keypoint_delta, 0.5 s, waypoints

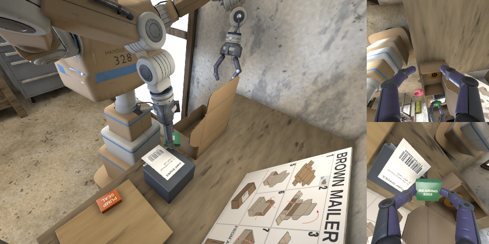R -12 399 385, 17 99 1, -6 0 100, 46, tips 0 -31 146, 0 32 146. L 206 341 704, -6 96 -27, 74 -14 -66, 52, tips 0 35 146, 0 -34 147. Base. Camera 1357, 4 65 76, 100 -7 0

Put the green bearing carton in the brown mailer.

R554499544520499545467500497t500518495i500475492 L500500501504500496497501502t500500499i500500500 B500500500
